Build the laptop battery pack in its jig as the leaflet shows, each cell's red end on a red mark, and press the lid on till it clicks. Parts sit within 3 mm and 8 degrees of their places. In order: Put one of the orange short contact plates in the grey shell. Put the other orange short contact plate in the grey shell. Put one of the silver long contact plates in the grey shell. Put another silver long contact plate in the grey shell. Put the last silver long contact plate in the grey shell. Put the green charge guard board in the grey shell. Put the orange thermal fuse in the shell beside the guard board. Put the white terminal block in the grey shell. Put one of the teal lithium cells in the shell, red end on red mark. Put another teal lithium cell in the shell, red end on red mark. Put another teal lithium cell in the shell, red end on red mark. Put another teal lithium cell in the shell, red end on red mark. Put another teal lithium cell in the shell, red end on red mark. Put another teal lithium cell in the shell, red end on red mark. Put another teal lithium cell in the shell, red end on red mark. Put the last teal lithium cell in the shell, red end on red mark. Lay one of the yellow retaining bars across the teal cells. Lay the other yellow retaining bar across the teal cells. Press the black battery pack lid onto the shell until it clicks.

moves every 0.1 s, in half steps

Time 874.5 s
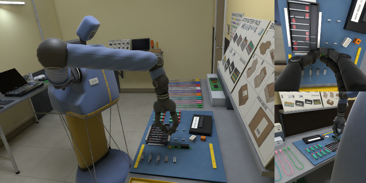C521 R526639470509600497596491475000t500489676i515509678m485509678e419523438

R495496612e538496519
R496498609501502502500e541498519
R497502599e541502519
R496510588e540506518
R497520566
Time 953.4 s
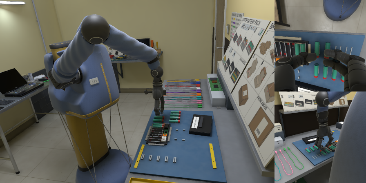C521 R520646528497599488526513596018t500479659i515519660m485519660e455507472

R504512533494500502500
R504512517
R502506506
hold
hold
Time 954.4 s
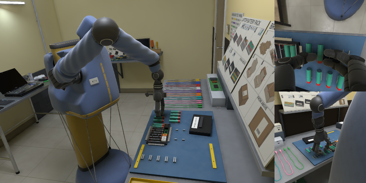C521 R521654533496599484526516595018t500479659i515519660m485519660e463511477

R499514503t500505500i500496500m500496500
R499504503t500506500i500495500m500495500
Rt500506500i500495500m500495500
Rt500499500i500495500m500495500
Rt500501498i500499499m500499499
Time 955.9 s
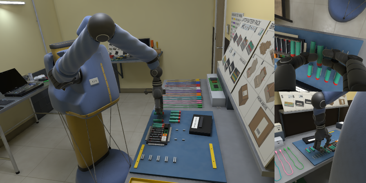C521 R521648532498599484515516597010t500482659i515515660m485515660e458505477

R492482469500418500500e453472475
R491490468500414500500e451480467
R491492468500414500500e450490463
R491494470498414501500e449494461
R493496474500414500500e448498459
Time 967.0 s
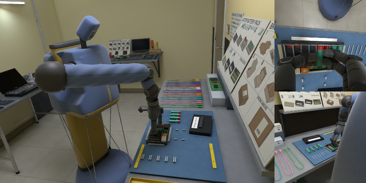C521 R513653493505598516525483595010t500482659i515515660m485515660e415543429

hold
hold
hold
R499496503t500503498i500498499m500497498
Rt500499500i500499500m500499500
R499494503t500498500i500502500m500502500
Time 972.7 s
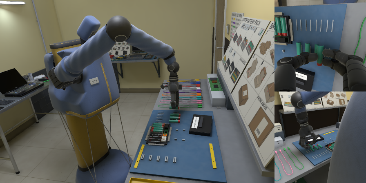C521 R546645540496598482526518595010t500483659i515516660m485516660e476511495

R441480412514500496500e412476395
R437492408518500495500e402492382
R437496408520500494500e396508377
R439498411520500494500e391520380
R439496411519500497500e389526388
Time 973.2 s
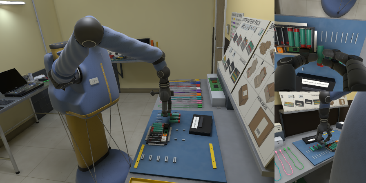C521 R529644515502600500525500597010t500483659i515516660m485515660e448509463

R439496411519500497500e385530398
R441498412518500495500e383530409
R443500413516500495500e387530423
R448506426512500497500e406530439
R461514442509500499500e434530456
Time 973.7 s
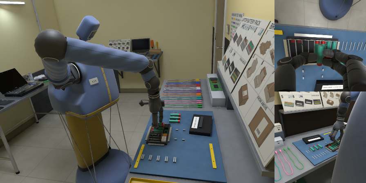C521 R514645492506599515525484596010t500483659i515516660m485515660e417516440

R475520461e460526471
R487520483e485522484
R495514496500502500500e496512493
hold
hold
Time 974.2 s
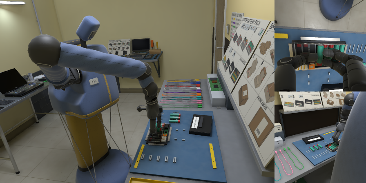C521 R511649487506599516526483595010t500483659i515516660m485515660e412520437

hold
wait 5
R502498503
R501502502
R502506499
R500508500
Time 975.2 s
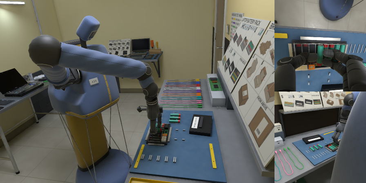C521 R512650487506599516526483595010t500483659i515516660m485515660e412520437

R501508502
R499508503
R499508503
R499508503
R501506502
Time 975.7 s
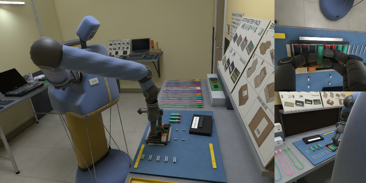C521 R512653487506599516526483595010t500483659i515516660m485515660e413522436

hold
R499500503
hold
hold
R499496503t500504498i500497499m500496499
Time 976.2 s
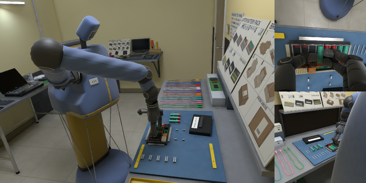C521 R512654487506599516526483595010t500483659i515516660m485515660e414523436

Rt500501500i500499500m500499500
R499494503t500499500i500501500m500501500
R499492503t500497500i500503500m500503500
R499488503i500504500m500504500
R499484503i500503500
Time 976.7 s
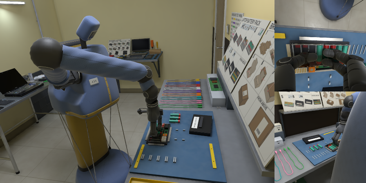C521 R512652487506599516526483595015t500480659i515518660m485518661e413522436

R503472505
R509464511
R528468529e528484518
R550478549503500501500e554490525
R569488568e574500531
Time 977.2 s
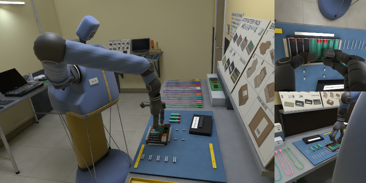C521 R518646493506598517526482595017t500480659i515519660m485519661e418518440

R580496577503500501500e584510535
R578498578503500498500e583514537
R575498573503500498500e575514535
R560502561e564516530
R547508548e550518523
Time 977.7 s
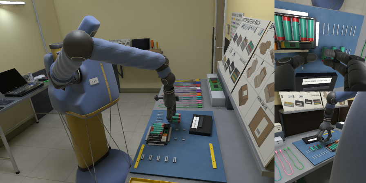C521 R538646512505598519526480595017t500480659i515519660m485519661e440520451

R529512531e532518513
R515514516502500499500e515518502
R505508508e505512497
hold
hold
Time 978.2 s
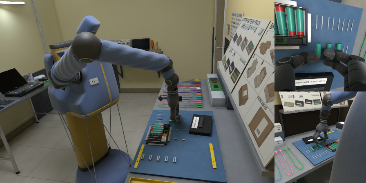C521 R542649516506598520526479594017t500480659i515519660m485519661e445523453

hold
R499508503499500498500
R499518503
R499524503
R499526503499498498500
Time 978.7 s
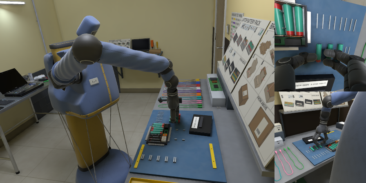C521 R543652517507598520525479594017t500480659i515519660m485519661e446525452

R499522503
R501514502t500506500i500496500m500495500
Ri500495500m500494500
R499500503i500495500m500494499
Rt500500499i500499500m500499499
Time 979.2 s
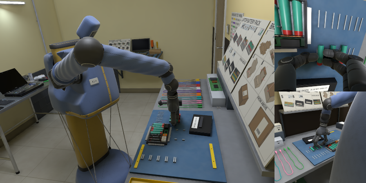C521 R543656516507598519524479595010t500483660i515516660m485516661e447527452

Rt500502498i500499499m500498498
Rt500505496i500497498m500496497
Rt500506496i500496497m500495497
R499490503i500496498
R499478503t500507496
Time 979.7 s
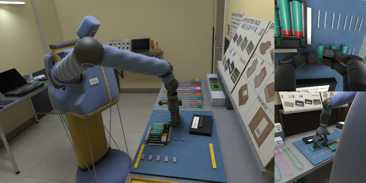C521 R543656516507598519524479595010t500483659i515516660m485516660e447527452

R498462501e489478502
R492452495e481472500
R475454476e464474488
R455464455e445482473
R440476439498500501500e430486464
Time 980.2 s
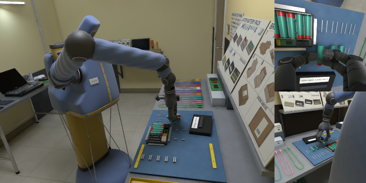C521 R537645511508598519525480595010t500483659i515516660m485516660e438520449

R430490431e425494460
R428496427498500501500e420496461
R428498427496500500500e421498462
R435500435e430502469
R441502440e436502474
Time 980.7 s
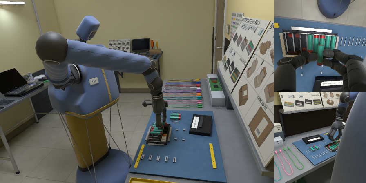C521 R518644491508598517524481595010t500483659i515516660m485516660e416518439

R453508452
R466514465498500501500
R481516481
R491516494
hold
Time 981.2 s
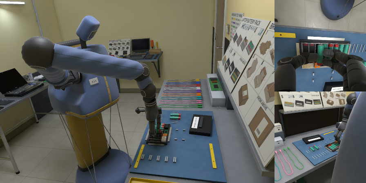C521 R510649482508598517524482595010t500483659i515516660m485516660e407521434

R499500503498500501500
hold
hold
R500500500
R502502499500502500500
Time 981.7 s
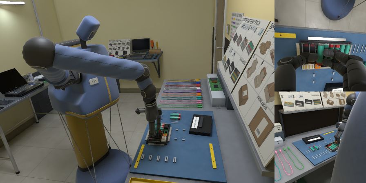C521 R510649482507598516525483595010t500483659i515516660m485516660e408521435

R502506499
R500508500500502500500
R499508503
R499506503500502500500
R501508502
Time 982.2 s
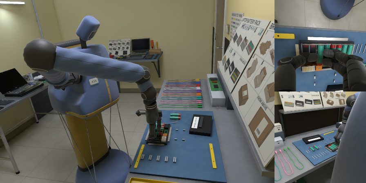C521 R510652481507598516527482595010t500483659i515516660m485516660e408523434

R501508502
R499506503
hold
hold
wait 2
Rt500505497m500496499
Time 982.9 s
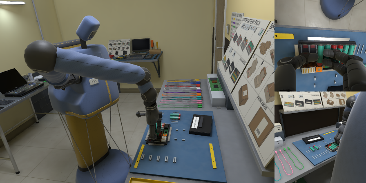C521 R510654481507598516527482595010t500483659i515516660m485516660e409524434

R499496503t500502499i500498500m500498500
R499494503t500499500i500501500m500501500
R499492503t500498500i500502500m500502500
R499488503t500496500i500504500m500504500e500490504
R499484503i500503500m500503500e502488506
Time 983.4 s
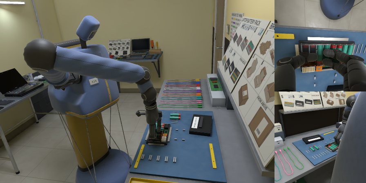C521 R510652481507598516527482595015t500480659i515518660m485518661e409523434

R503472505498500501500e499488506
R508464512e503486508
R520464532497500502500
R536474557492500503500
R553486580488500503500e594476551
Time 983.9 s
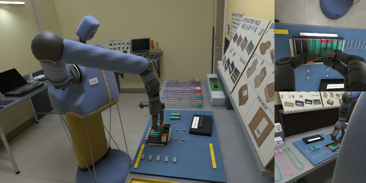C521 R516645490506599512527487595018t500479659i515519660m485519660e415517439

R562494591484500505500e614474567
R563496595483500506500e623488574
R562496593482500505500e622498576
R562498593482500505500e621494589
R562500593482500505500e619492605
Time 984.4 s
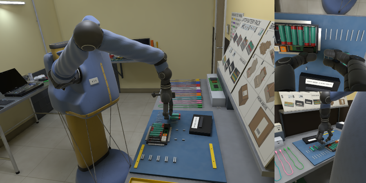C521 R533645515500600496527504596018t500479659i515519660m485519660e447512461

R561500592482498505500e606494608
R557498587484498505500e595498605
R549504573488500503500e576506587
R538512559491500501500e559512567
R524516537496500500500e540516541
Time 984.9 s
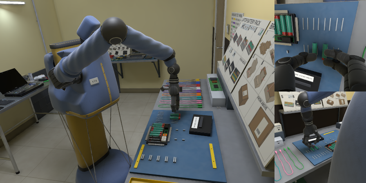C521 R547647534496599484526516595018t500479659i515519660m485519660e471512487

R513516520e525516520
R504512510
hold
hold
hold
hold
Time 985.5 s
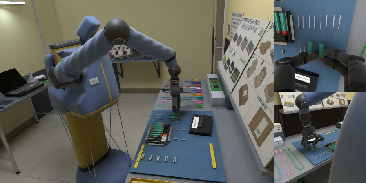C521 R548649536497599484526516595018t500479659i515519660m485519660e474513489

hold
R498498501
hold
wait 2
R498506504
R499516506
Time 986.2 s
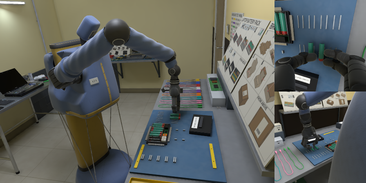C521 R547650536497599484526516595018t500479659i515519660m485519660e474514489

R499524506499498498500
R499526503
R499520503
R499512503t500506500i500496500m500495500
R499506503t500507500i500495500
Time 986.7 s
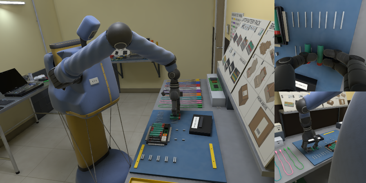C521 R547656536497599484526516595013t500482659i515518660m485517661e476518489

Ri500495500m500494500
Rt500499500i500495500m500499500
Rt500501498i500499499m500498499
Rt500504496i500498498m500497497
Rt500507496i500497497m500495497
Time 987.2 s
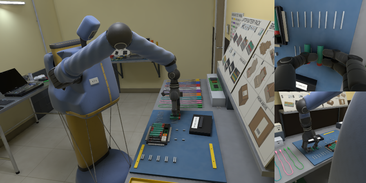C521 R547656536497599484526516595010t500483659i515516660m485516660e476518489

hold
R499496503i500495498
R499488503
R499476503
R498462501500496500500
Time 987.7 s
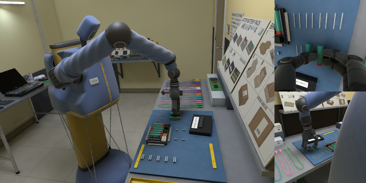C521 R547653536498599484525516595010t500483659i515516660m485516660e475517488

R494452494500490500500e479466501
R483452477498472501500
R474462462498452501500
R466476450501436502500
R461486446501428502500e437466453
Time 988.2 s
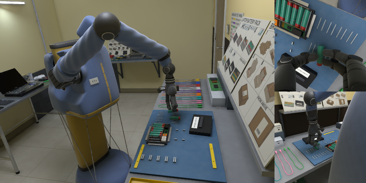C521 R541644527504599484485516597010t500483659i515516660m485516660e464506483

R461492446500422500500e435470454
R463494450500418500500e435478449
R466498453501418502500e436484448
R466498453500416500500e433486450
R467498455500416500500
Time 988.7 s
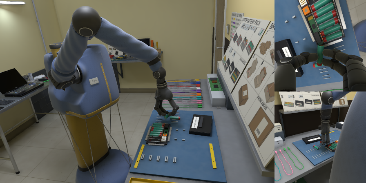C521 R532644513514599491420517558010t500483659i515516660m485516660e446499470

R468496454500416500500
R469496455500418500500e435496454
R469498455500418500500e438496461
R470496457500418500500e441500464
R469496455500418500500e445502466
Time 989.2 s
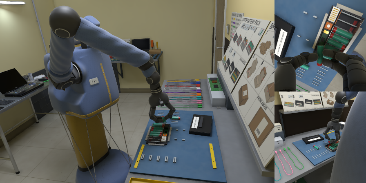C521 R524643500516599503403517484010t500483659i515516660m485516660e428497459

R468498454500420500500e451500472
R469498451500418500500e456498478
R469496451500418500500e462496484
R467498448500420500500e468496487
R467500448500428500500e466518469
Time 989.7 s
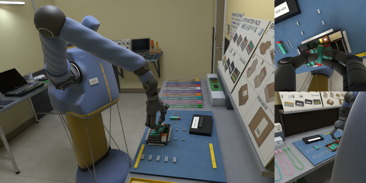C521 R514643485510599513441517421010t500483659i515516660m485516660e416495454

R469502451500436500500e462548448
R470510457500448500500e470558448
R479516466500462500500e481550460
R488518481498476501500e495542470
R494518494498490501500e502534477
